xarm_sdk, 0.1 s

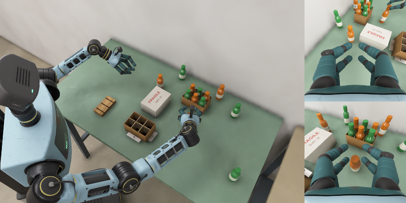R 680 62 124, 36 79 -50, 91 -42 0, 31, tips 19 -23 131, 19 24 132, -19 23 131, -19 -23 131. L 464 391 165, 74 -34 -57, -42 -91 0, 14, tips 19 15 131, 19 -15 131, -19 -15 131, -19 15 131. Base. Camera 342 -533 1141, 14 57 -81, 96 -27 -2
right.set_servo_cartesian([680.2, 61.9, 124.2, -180.0, -60.0, 65.4])
right.set_gripper_position(237)
right.move_thumb(18.6, -23.5, 131.5)
right.move_index(18.6, 23.9, 131.5)
right.move_middle(-18.6, 23.3, 131.2)
right.move_ring(-18.6, -23.3, 131.2)
left.set_servo_cartesian([463.8, 390.6, 164.7, -179.6, -54.9, -25.3])
left.set_gripper_position(104)
left.move_thumb(18.6, 15.1, 131.1)
left.move_index(18.6, -14.7, 131.1)
left.move_middle(-18.6, -15.1, 130.8)
left.move_ring(-18.6, 15.2, 130.8)
base.move(0.0, 0.0, 0.0)

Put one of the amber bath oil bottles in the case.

right.set_servo_cartesian([680.6, 61.8, 120.2, -180.1, -60.0, 65.5])
right.set_gripper_position(236)
right.move_index(18.6, 24.0, 131.4)
right.move_middle(-18.6, 23.4, 131.2)
right.move_ring(-18.6, -23.4, 131.2)
left.set_servo_cartesian([463.7, 390.7, 164.7, -179.6, -54.9, -25.3])
left.set_gripper_position(102)
left.move_index(18.6, -14.8, 131.1)
left.move_middle(-18.6, -15.2, 130.7)
left.move_ring(-18.6, 15.3, 130.8)
base.move(-0.2, 0.1, 0.0)
